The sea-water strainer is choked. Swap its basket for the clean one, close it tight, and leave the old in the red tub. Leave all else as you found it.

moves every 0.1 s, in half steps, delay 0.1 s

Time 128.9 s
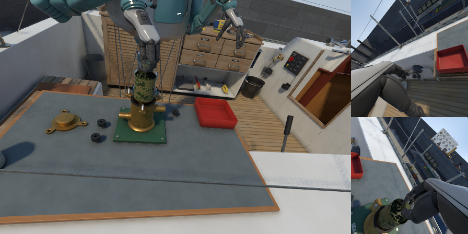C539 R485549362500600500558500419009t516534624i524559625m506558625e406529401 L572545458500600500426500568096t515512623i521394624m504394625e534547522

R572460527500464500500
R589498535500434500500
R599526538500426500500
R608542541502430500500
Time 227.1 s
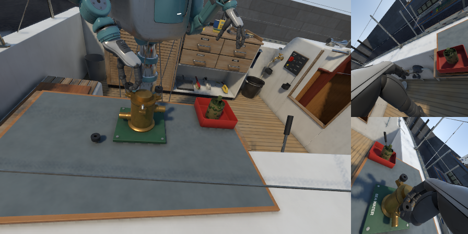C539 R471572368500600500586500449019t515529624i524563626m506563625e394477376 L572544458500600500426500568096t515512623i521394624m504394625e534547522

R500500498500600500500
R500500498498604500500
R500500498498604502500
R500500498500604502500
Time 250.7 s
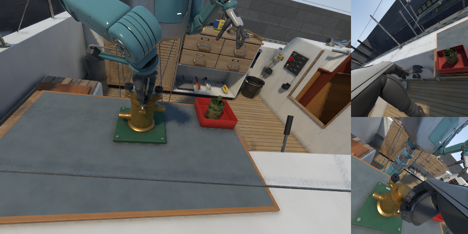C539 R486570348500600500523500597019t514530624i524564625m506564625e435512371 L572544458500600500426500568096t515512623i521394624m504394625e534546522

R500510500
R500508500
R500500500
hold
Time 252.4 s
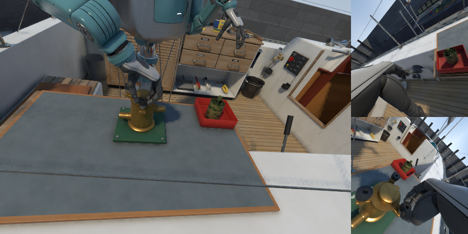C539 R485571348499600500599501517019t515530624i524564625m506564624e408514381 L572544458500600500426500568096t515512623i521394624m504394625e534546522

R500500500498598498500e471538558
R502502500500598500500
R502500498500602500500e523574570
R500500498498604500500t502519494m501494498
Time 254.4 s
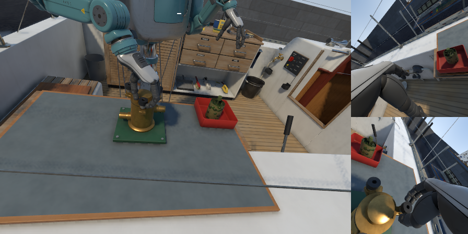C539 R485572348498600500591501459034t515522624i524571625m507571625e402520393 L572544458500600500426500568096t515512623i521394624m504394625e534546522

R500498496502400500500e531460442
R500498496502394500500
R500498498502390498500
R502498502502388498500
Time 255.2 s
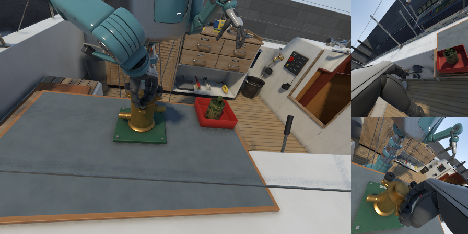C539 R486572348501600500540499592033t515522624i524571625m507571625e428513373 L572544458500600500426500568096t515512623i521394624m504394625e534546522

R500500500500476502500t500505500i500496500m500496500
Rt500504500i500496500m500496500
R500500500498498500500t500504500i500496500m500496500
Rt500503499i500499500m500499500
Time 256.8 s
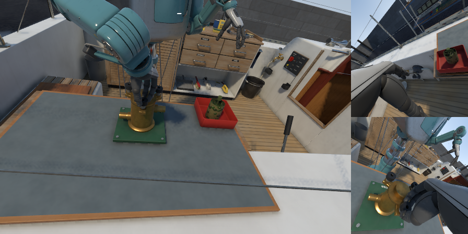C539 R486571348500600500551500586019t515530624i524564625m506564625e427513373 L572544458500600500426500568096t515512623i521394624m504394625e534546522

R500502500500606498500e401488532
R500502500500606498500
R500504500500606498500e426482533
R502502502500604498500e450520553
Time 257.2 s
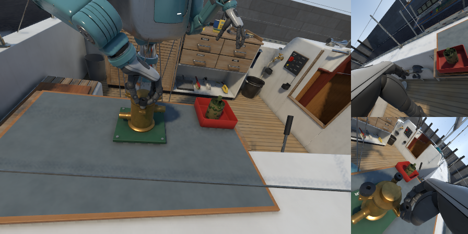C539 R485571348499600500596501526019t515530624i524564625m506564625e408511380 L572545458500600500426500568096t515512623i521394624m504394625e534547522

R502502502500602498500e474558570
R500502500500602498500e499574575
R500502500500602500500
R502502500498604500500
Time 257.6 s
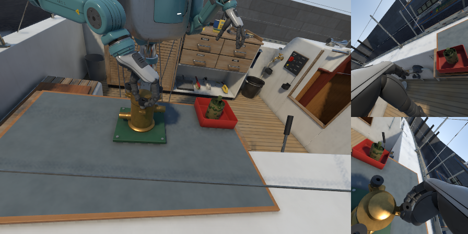C539 R486572348500600501589501454019t515530624i524564625m506564625e401520392 L572544458500600500426500568096t515512623i521394624m504394625e534547522

R500502498498606500500
R500500498498606500500
R500500498498606500500
R500500498498602500500t502516496i499493498m500493498
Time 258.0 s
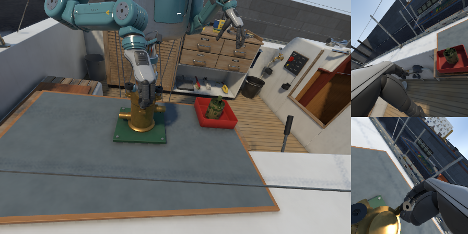C539 R486572348500600501533501405019t515530624i524564625m506564625e415537406 L572544458500600500426500568096t515512623i521394624m504394625e534546522

R500500500500572500500t501506498i500497499m500497499
R500500500500532500500t500499500i500501500m500501500
R500500500500496500500i500501500m500501500
R500500500500470500500t500499500i499502500m500502500
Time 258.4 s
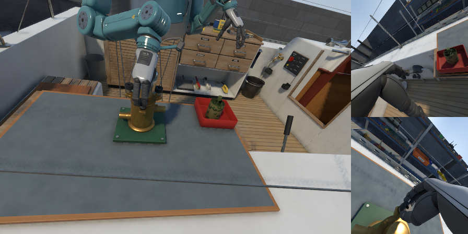C539 R486572348500600500481500402021t515528624i524565625m506565625e431543412 L572545458500600500426500568096t515512623i521394624m504394625e534546522

R500502498500436500500t500498500i500502500m500502500
R500502498500406500500t500495500i500505500m500505500
R500500500500392500500t500495500m500505500
R500500502500388500500t500496500m500503500e397418432
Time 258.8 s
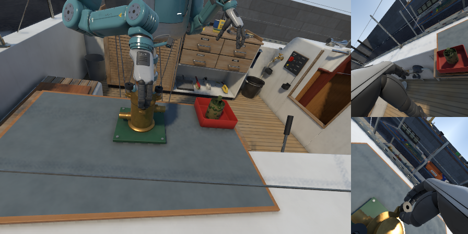C539 R486572348500600500524500403027t515525624i524568625m506568625e418539408 L572544458500600500426500568096t515512623i521394624m504394625e534546522

R500500502500386500500t500498500
R500500500502386500500e447400414
R500500498504394498500
R500498496502400498500
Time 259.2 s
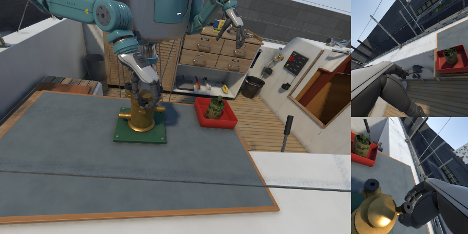C539 R486572348498600500588502453034t515522624i524571625m506571625e401520392 L572544458500600500426500568096t515512623i521394624m504394625e534546522

R500498496502398498500e533464443
R500498498502394498500
R500496498502390498500
R502498500502388500500
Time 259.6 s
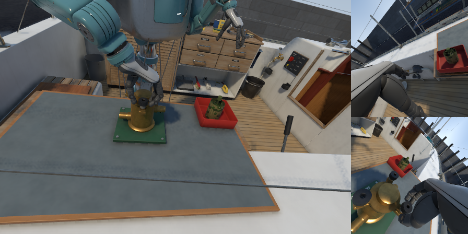C539 R485572348499600500597501526034t515522624i524571625m506571625e408512380 L572544458500600500426500568096t515512623i521394624m504394625e534547522

R502498500500386500500
R502498500500388500500i500499500
R500498500500412502500t500505500i500495500m500495500
R500498500500448502500
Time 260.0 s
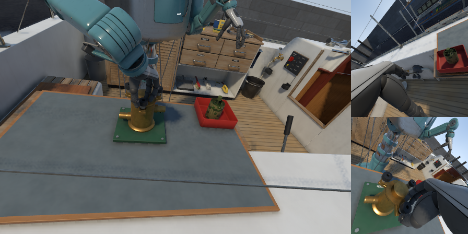C539 R486572348501600500546499589034t515522624i524571625m506571625e429513373 L572544458500600500426500568096t515512623i521394624m504394625e534547522

R500500500498478502500i500495500m500495500
Rt500504500i500495500m500495500
R500502500500498500500
Rt500501500i500499500m500500499
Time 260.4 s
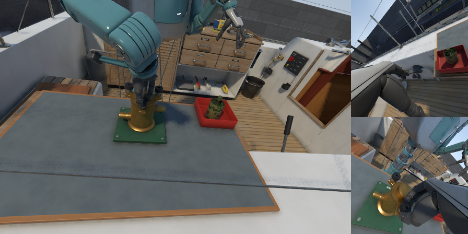C539 R486572348500600500524500597023t515527624i524565626m506565625e435512371 L572544458500600500426500568096t515512623i521394624m504394625e534547522

Rt501508498i499496498m500497498
Rt501516495i498492497m500494497
Rt502520494i498490497m500491497
R500500500500510502500t502518494
R500500500500548500500t502519494i499489497m499491497
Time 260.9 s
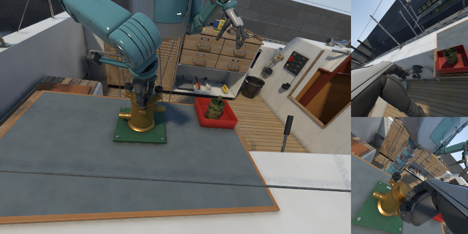C539 R486572348500600500523500597020t515529624i524564625m507564624e435512371 L572544458500600500426500568096t515512623i521394624m504394625e534547522

R500502500498584500500
R498502500498600500500
R500502500500604500500
R500502500500604498500
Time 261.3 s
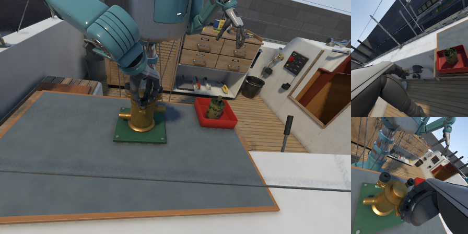C539 R486572348499600500568501573019t515529624i525563625m506563624e422514375 L572544458500600500426500568096t515512623i521394624m504394625e534547522

R500502500500604498500e411476531
R500502500500602498500e427478529
R502500502500598498500e452518550
R500500502500598500500e476556567
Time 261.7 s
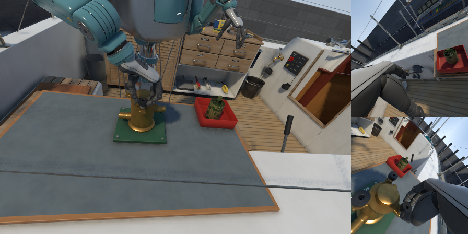C539 R486572348499600500600501506019t515529624i525563625m506563624e404510382 L572544458500600500426500568096t515512623i521394624m504394625e534547522

R500502502498600500500
R500500500498602500500e524582576
R500500500498604500500
R500500500498606500500
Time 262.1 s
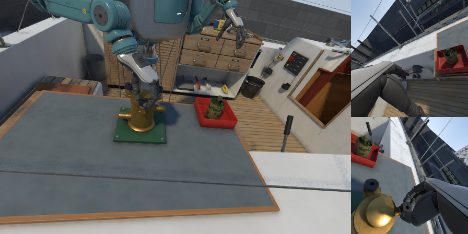C539 R486572348500600500579501438019t514529624i525563625m506563625e403524396 L572544458500600500426500568096t515512623i521394624m504394625e534546522

R500500500498606500500
R500500500500606500500
R502498500500602500500t503515496i498492498m500493498
R502498500500570502500t501506499i499497499m500497499
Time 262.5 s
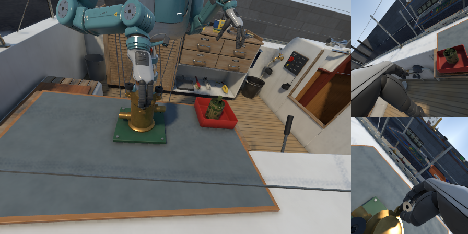C539 R486572348501600500513500401019t515529624i525563625m506563625e421540409 L572544458500600500426500568096t515512623i521394624m504394625e534546522

R502498502498530502500t499500500i500501500m500501500
R500500502500496502500t500499500i500501500m500501500
R500500500500470502500t500499500i500502500m500502500
R500500500500436502500t500498500i500502500m500502500e427476477
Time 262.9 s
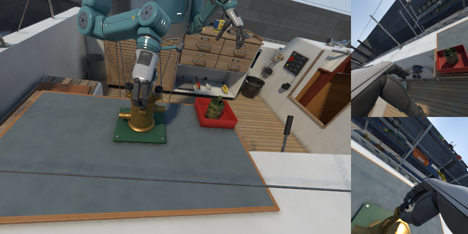C539 R486572348500600500484500401022t514527624i525565626m506565625e431543412 L572544458500600500426500568096t515512623i521394624m504394625e534546522

R500502500500406500500t500495500i500506500m500505500
R500502500502392500500m500506500
R500500500502388500500m500504500
R500500502502386500500t501499500i499501500
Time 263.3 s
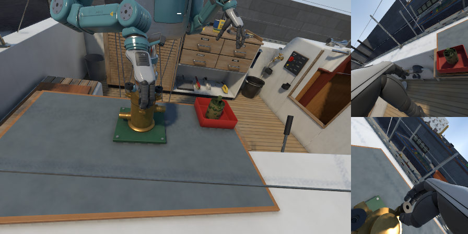C539 R486572348499600500544500410031t514523624i525570626m506569625e412535405 L572544458500600500426500568096t515512623i521394624m504394625e534546522

R500500500502388500500
R498500498502394498500m501500500
R498500496502400498500
R498500496502400500500
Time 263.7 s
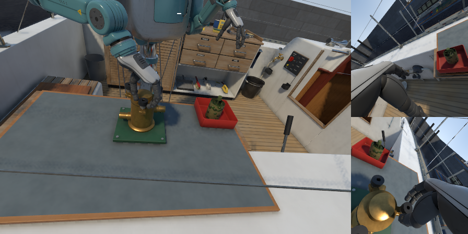C539 R486572348499600500595501470034t515522624i524571626m506571625e401515388 L572544458500600500426500568096t515512623i521394624m504394625e534546522

R500498496502394500500
R502496498502388498500
R502498500502386498500
R502500502500388500500
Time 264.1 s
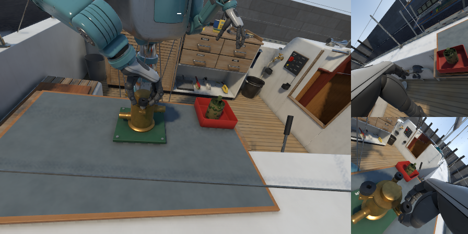C539 R485572348499600500589500545034t515522624i524571626m507571625e412513378 L572544458500600500426500568096t515512623i521394624m504394625e534546522

R500498502500388502500i500499500
R500498500500410502500t500505500i500495500m500495500
R500498498500448502500i500495500
R500500500500478502500i500494500m500495500
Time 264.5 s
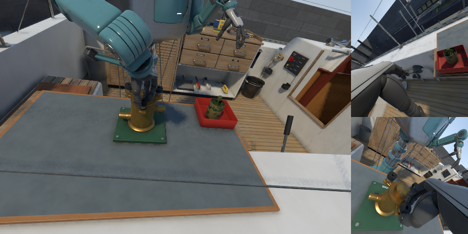C539 R486572348501600500533499594032t515523624i524569626m507570625e433513372 L572544458500600500426500568096t515512623i521394624m504394625e534546522

R500500500t500504500i500495500m500495500
Rt500499500i500499500m500499500
Rt500507498i499496498m499497498
Rt501515496i499493497m499494497
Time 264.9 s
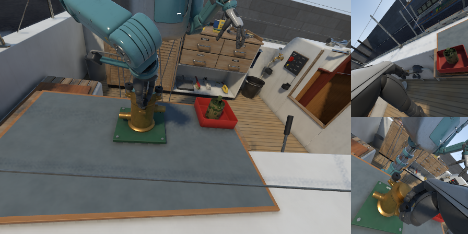C539 R486572348500600501523499597023t515527624i524565625m507564625e436512371 L572544458500600500426500568096t515512623i521394624m504394625e534546522

Rt502520494i499490497m499492497
R500500500498510500500
R500500500498546500500t502519494i498489497m500492497
R500502500500584500500t502516496i498491498m500494498
R498502500500600498500
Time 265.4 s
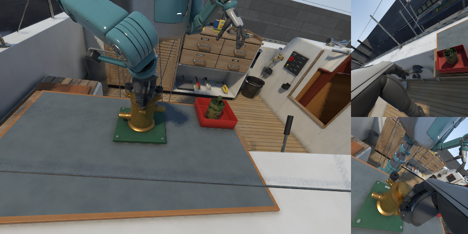C539 R486572348499600500537501593020t515529624i524564625m506563624e432513372 L572545458500600500426500568096t515512623i521394624m504394625e534546522

R498502500500604498500t502518495i499490497m500493498e397494531
R500502500500604500500t503519494m500492497
R500502500500604500500
R498502500498602500500i498490497e428484533
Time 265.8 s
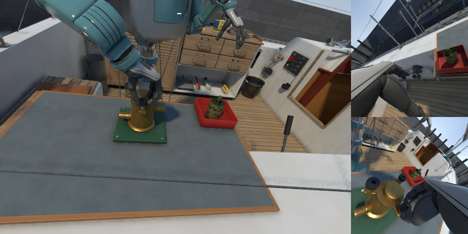C539 R486572348499600500591501542020t514529624i524564625m506563625e412512378 L572544458500600500426500568096t515512623i521394624m504394625e534546522

R500502502500598498500e450520551
R500502502500598498500e474554566
R500502502498600498500
R502500502498602500500e522582576
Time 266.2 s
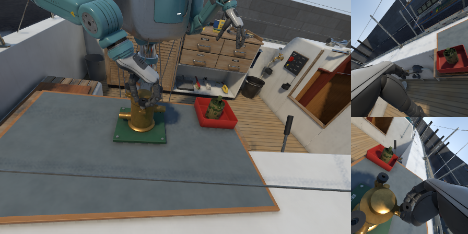C539 R486572348500600501596501471020t514529624i524564625m506563625e401515388 L572544458500600500426500568096t515512623i521394624m504394625e534547522

R500500500498604500500
R500500500498606500500
R502500500498606500500
R502500500500606500500
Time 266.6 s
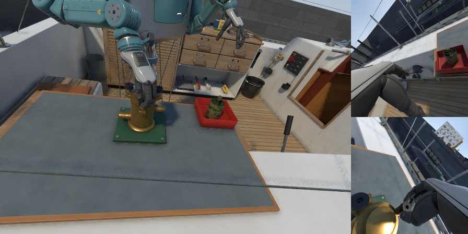C539 R486572348500600500550500413020t514529624i524564625m506563625e410533403 L572544458500600500426500568096t515512623i521394624m504394625e534546522

R502498500500602500500t503515496i499491498m500494498
R502498502498570502500t501506499i499497499m500498499
R502498502498530502500t500499500i500501500m500501500
R502500500500496502500i500501500m500501500
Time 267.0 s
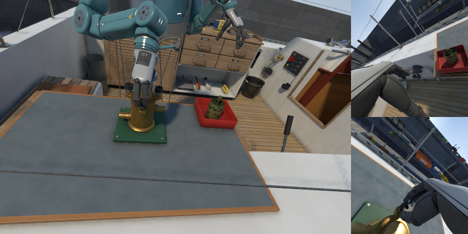C539 R486572348501600500485500401020t514528624i524564626m507564625e430543412 L572545458500600500426500568096t515512623i521394624m504394625e534546522

R500500500500472502500t501498500i500502500m500501500
R500502500500438500500t501498500i500502500m500502500e429478479
R500502500502406500500t500495500i500506500m500505500
R500500500502390500500t500496500m500505500
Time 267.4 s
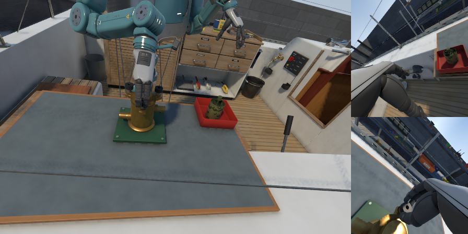C539 R486572348500600500505500400025t514526624i524566626m507566625e424541410 L572545458500600500426500568096t515512623i521394624m504394625e534547522

R500500500500388500500
R500502502500386500500m500502500
R500502502502388500500t501500500
R498500498502394500500
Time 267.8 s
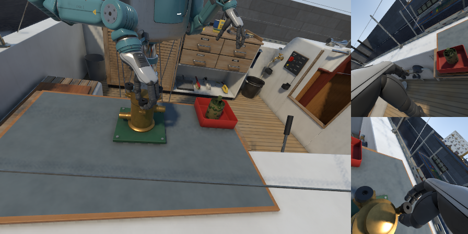C539 R486572348499600500576501436034t514522624i524571626m507571625e403525397 L572544458500600500426500568096t515512623i521394624m504394625e534547522

R498498496502400500500
R497498494502400500500
R500498496502396498500
R502498500502392498500
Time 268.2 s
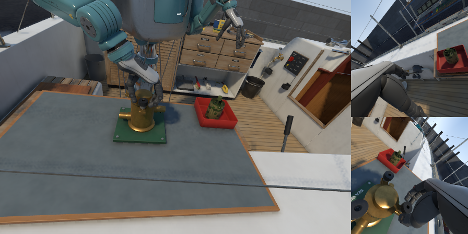C539 R485572348498600500600502506034t515522624i524571626m507571625e404511382 L572544458500600500426500568096t515512623i521394624m504394625e534547522

R502498502502390500500
R502500500500388500500
R500500500500388500500
R500498500500408502500t500505500i500494500m500495500
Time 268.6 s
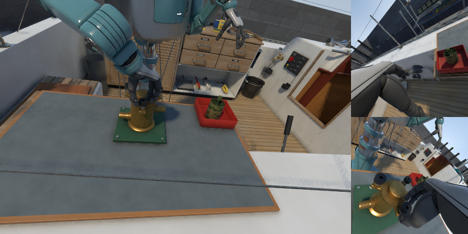C539 R486572348500600500565500576034t515522624i524571626m507571625e423514374 L572544458500600500426500568096t515512623i521394624m504394625e534547522

R500498500500444502500
R498500500500476502500i500494500m500495500
Rt500504500i500495500m500495500
Rt500501500i499498500m500499500
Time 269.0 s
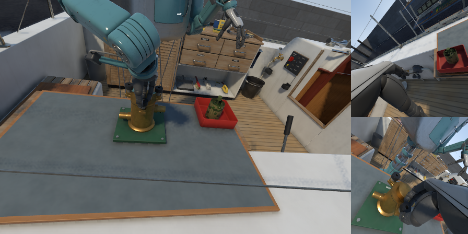C539 R486572348500600501524499597025t515526624i524566626m507566625e435512371 L572544458500600500426500568096t515512623i521394624m504394625e534547522

R500502500498500500500t501509498i499496498m500497498
Rt502517495i499492497m499494497
Rt502520494i499491497m499492497
R500500500500522500500e480496500
